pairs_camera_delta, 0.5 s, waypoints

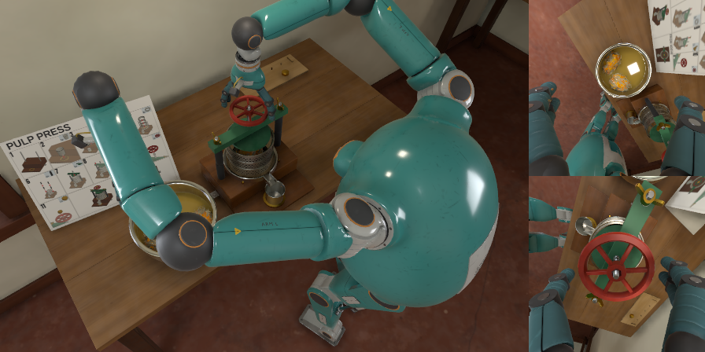R -44 -188 1073, -2 57 82, -91 -34 21, 122, tips 0 -70 146, 12 69 147, -12 69 147. L -292 -12 861, -2 56 83, -13 -82 55, 126, tips 0 88 137, 12 -87 139, -12 -87 139. Base. Camera 1104, 2 -56 -83

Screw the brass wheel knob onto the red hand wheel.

R: position x=+2 y=-37 z=-54 rotation rx=+0.0 ry=+0.5 rz=-0.3 grip=+1 index index_x=+0 index_y=+0 index_z=+0 middle middle_x=+0 middle_y=+0 middle_z=+0 | L: position x=+0 y=+0 z=+0 thumb thumb_x=+0 thumb_y=-1 thumb_z=+1 index index_x=+0 index_y=+1 index_z=+0 middle middle_x=+0 middle_y=+1 middle_z=+0 | base forward=+0 left=+0 turn_left=+0.0
